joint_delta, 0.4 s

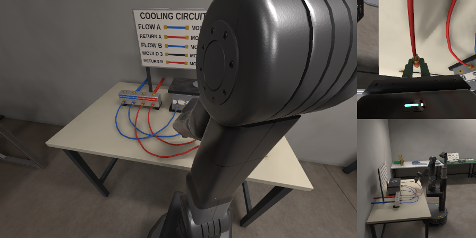R joints -32 5 127 -40 51 109, 368 5 91, 31 -39 -87, 77 64 -1, 18. Torso joints 320. Base. Camera -90 27 571, 73 24 -64, 32 -95 0

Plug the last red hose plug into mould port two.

R477556440480422375482 B500500500
